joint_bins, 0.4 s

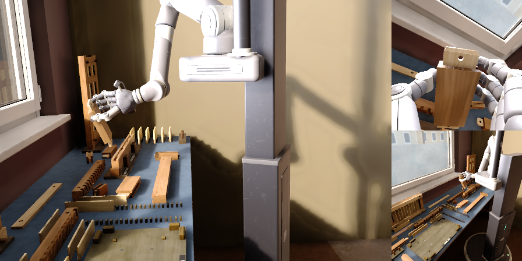R joints 40 64 20 127 -24 -76 66, 629 2 281, 87 38 -30, 48 -78 40, 69, tips 0 -46 175, 30 43 177, 0 46 178, -30 43 178. Torso joints 979. Base. Camera -411 1313 529, 40 -89 -21, -92 -40 -4

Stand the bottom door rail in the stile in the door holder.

169 164 129 127 92 87 161 90 128 128 128 128 128 128 128 128 128 128 128 128 128 128 128 128
